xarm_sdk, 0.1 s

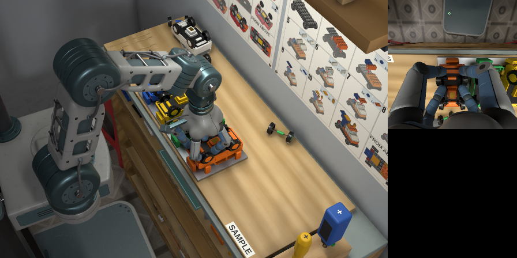R 396 -111 101, 2 1 -100, 64 77 2, 46, tips 0 -31 156, 33 0 156, 0 34 157, -35 0 157. Base. Camera 51 -813 1135, 26 57 -78, 91 -42 0
arm.set_servo_cartesian([396.0, -111.4, 100.8, 179.0, 0.5, 140.3])
arm.set_gripper_position(245)
arm.move_thumb(0.0, -30.8, 156.4)
arm.move_index(32.6, 0.0, 156.4)
arm.move_middle(0.0, 34.4, 157.2)
arm.move_ring(-34.9, 0.0, 156.6)
base.move(0.0, 0.0, 0.0)

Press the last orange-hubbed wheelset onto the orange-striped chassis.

arm.set_servo_cartesian([395.7, -112.0, 106.7, 179.1, 0.6, 140.4])
arm.set_gripper_position(307)
arm.move_thumb(0.0, -39.5, 157.4)
arm.move_index(39.2, 0.0, 157.5)
arm.move_middle(0.0, 39.1, 157.2)
arm.move_ring(-39.4, 0.0, 157.6)
base.move(0.1, 0.0, 0.0)
